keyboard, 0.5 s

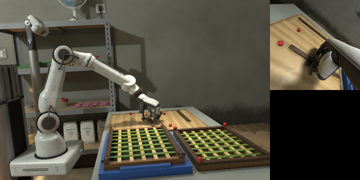R 83 398 1337, 0 100 0, 100 0 6, 10, tips 24 44 155, 25 89 157, 9 62 105, -14 57 94, -30 55 84. Base. Camera 1171, -1 14 99, 100 6 0

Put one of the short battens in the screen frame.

> f2 x7 thumb 0 5 0 index 1 -4 0
